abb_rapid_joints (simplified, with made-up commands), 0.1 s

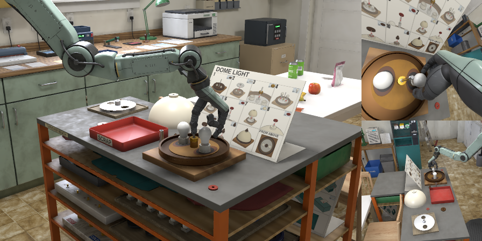R joints 22 30 67 7 -76 -17, 676 -205 118, -26 3 -97, 96 -9 -26, 37, tips 20 17 149, 20 95 150, 8 52 89, -13 48 80. Torso joints 836. Base. Camera 147 -1456 606, 32 90 -31, 94 -34 -1
MoveAbsJ [22.3,30.0,67.0,6.6,-76.2,-17.3], v10, fine, tool0;
g_MoveTo 37.3;
Set_thumb [19.6,17.2,148.7];
Set_index [19.6,95.0,150.0];
Set_middle [8.2,52.1,89.4];
Set_ring [-13.4,48.5,79.6];
Set_torso [836.1];
Set_base [0.0,0.0,0.0];

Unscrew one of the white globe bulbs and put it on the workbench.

MoveAbsJ [20.6,28.9,68.9,-0.5,-76.0,0.7], v300, fine, tool0;
g_MoveTo 32.2;
Set_thumb [19.6,20.2,148.7];
Set_index [19.6,92.0,150.0];
Set_middle [8.2,52.6,89.0];
Set_ring [-13.4,48.5,79.0];
